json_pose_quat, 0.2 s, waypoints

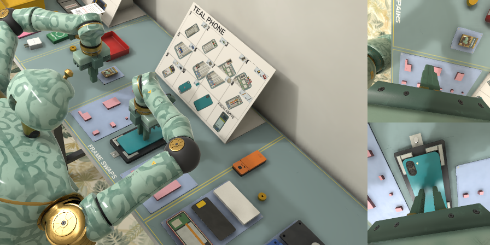R 530 6 34, -1 0 -100, -1 -100 0, 20. L 495 252 103, 0 0 -100, 100 0 0, 0. Base. Camera -48 -757 1145, 48 48 -74, 78 -62 10
{"right": {"position": [0.530, 0.006, 0.034], "rotation": [0.001, -1.000, 0.005, 0.004], "gripper": 0.020}, "left": {"position": [0.495, 0.252, 0.103], "rotation": [0.003, 0.708, 0.706, 0.000], "gripper": 0.000}, "base": [0.000, 0.000, 0.000]}

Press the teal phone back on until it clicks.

{"right": {"position": [0.529, 0.006, 0.025], "rotation": [-0.001, -1.000, 0.008, 0.000]}, "left": {"rotation": [-0.003, 0.707, 0.708, -0.003]}}
